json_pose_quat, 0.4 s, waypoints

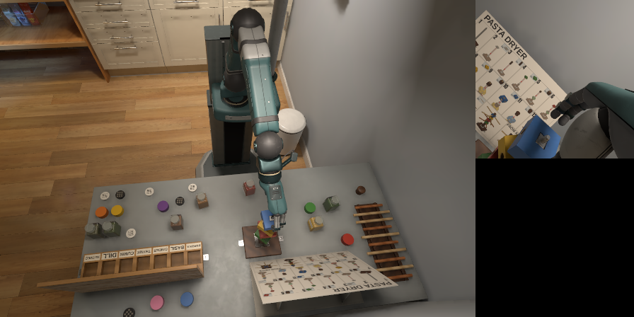R 653 50 345, 6 -1 -100, 100 7 6, 69, tips 15 5 124, 21 88 126, 4 88 125. Base. Camera 896 -115 1115, -50 9 -86, 11 99 3
{"arm": {"position": [0.653, 0.050, 0.345], "rotation": [0.024, 0.681, 0.732, 0.018], "gripper": 0.069, "thumb": [0.015, 0.005, 0.124], "index": [0.021, 0.088, 0.126], "middle": [0.004, 0.088, 0.125]}, "base": [0.000, 0.000, 0.000]}

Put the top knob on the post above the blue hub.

{"arm": {"position": [0.605, 0.187, 0.303], "rotation": [0.097, 0.570, 0.809, 0.104], "gripper": 0.068, "thumb": [0.015, 0.004, 0.124], "middle": [0.004, 0.089, 0.125]}}
